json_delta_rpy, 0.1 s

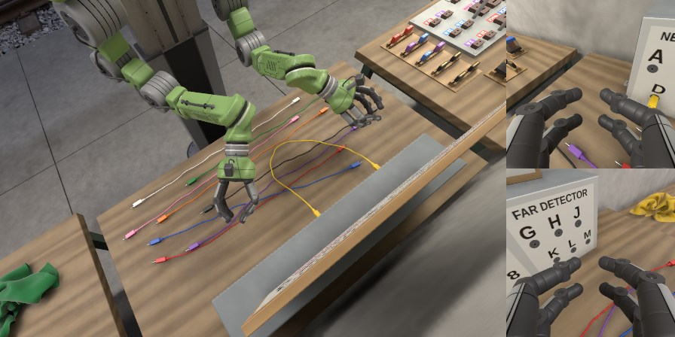R 617 -196 135, 66 -56 -51, -65 -76 0, 20, tips 18 -18 146, 18 18 146, -18 18 146, -18 -18 146. L 615 291 136, 70 54 -47, 55 -82 -13, 20, tips 18 18 147, 18 -18 147, -18 -18 147, -18 18 147. Base. Camera 796 -205 710, -40 19 -90, 59 80 -10

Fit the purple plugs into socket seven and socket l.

{"right": {"position": {"x": -3.0, "y": -14.1, "z": 0.8}, "rotation": {"roll": 0.0, "pitch": 0.2, "yaw": -3.6}}, "left": {"position": {"x": -2.2, "y": 4.1, "z": 0.4}, "rotation": {"roll": -0.3, "pitch": -0.4, "yaw": 3.2}}}
